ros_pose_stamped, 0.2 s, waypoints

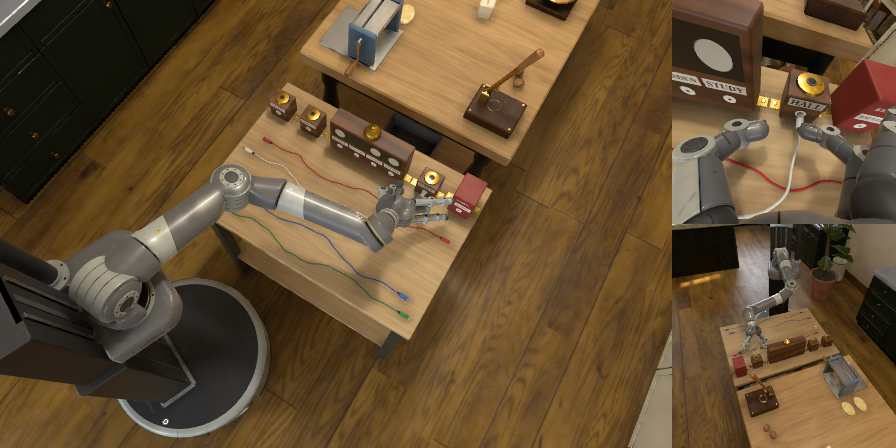R 882 -143 66, 77 28 -57, 44 -88 17, 36, tips 0 -31 159, 30 126 156, 0 28 160, -30 122 160. Camera 310 -525 1466, 22 29 -93, 80 -59 0
pose: {position: {x: 0.8824, y: -0.1428, z: 0.0660}, orientation: {x: -0.853, y: -0.239, z: -0.462, w: 0.032}}
gripper: {position: 0.0359}
thumb: {thumb_x: 0.0000, thumb_y: -0.0307, thumb_z: 0.1587}
index: {index_x: 0.0303, index_y: 0.1259, index_z: 0.1559}
middle: {middle_x: 0.0000, middle_y: 0.0284, middle_z: 0.1603}
ring: {ring_x: -0.0303, ring_y: 0.1219, ring_z: 0.1596}

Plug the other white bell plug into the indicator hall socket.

pose: {position: {x: 0.8470, y: -0.1100, z: 0.0758}, orientation: {x: -0.835, y: -0.301, z: -0.456, w: 0.069}}
gripper: {position: 0.0385}
thumb: {thumb_x: 0.0000, thumb_y: -0.0323, thumb_z: 0.1592}
index: {index_x: 0.0303, index_y: 0.1253, index_z: 0.1564}
middle: {middle_x: 0.0000, middle_y: 0.0294, middle_z: 0.1603}
ring: {ring_x: -0.0303, ring_y: 0.1255, ring_z: 0.1572}
